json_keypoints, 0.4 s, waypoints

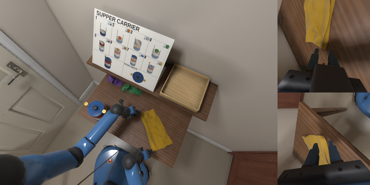R 323 -127 69, 41 -36 -84, -59 60 -54, 30. L 515 65 69, 36 -42 -84, -59 59 -55, 30. Base. Camera 293 -52 1037, 36 17 -92, 47 -88 2
{"right": {"points": [274.3, -82.9, 169.3, 337.7, -141.5, 82.4, 308.1, -111.6, 55.1]}, "left": {"points": [472.3, 115.2, 169.6, 500.4, 80.0, 55.6, 529.9, 50.3, 83.1]}, "base": [0.0, 0.0, 0.000]}

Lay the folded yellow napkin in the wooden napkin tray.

{"right": {"points": [276.0, -82.5, 168.9, 339.4, -141.2, 81.9, 309.4, -111.7, 54.6]}, "left": {"points": [471.8, 113.4, 170.3, 499.8, 79.2, 55.9, 530.0, 49.9, 83.0]}, "base": [0.1, 0.0, 0.000]}
